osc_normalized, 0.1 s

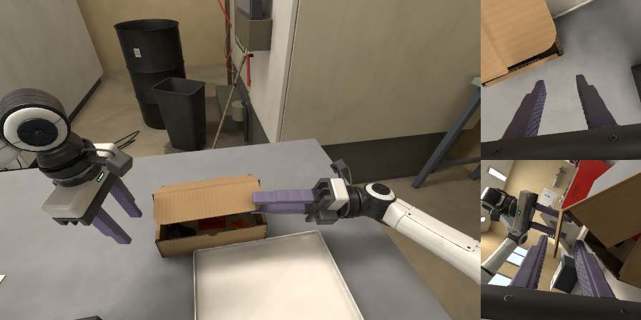R 453 -103 158, 12 99 4, 29 0 -96, 40. L 458 159 138, 9 -10 -99, -96 24 -11, 46. Base. Head -10 40. Camera 154 -15 534, 76 -13 -64, -17 -98 0

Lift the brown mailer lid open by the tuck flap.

[0.000, 0.000, 0.000, 0.000, 0.000, 0.000, 0.38, 0.000, 0.000, 0.000, 0.000, 0.000, 0.000, 0.28, 0.000, 0.000, 0.000, 0.000, 0.000]
